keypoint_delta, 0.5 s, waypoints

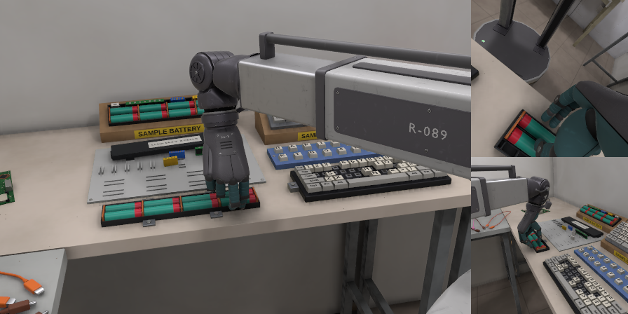R -18 478 803, -4 95 30, 18 31 -94, 25, tips 15 28 122, 24 68 122, 6 68 123, -8 29 71, -18 31 62. Base. Camera 494, -2 44 90, 100 4 0

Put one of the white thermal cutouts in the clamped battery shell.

R500473500499499505501502496t500499500i500500501m500500500r500502506l500502506 B500500500
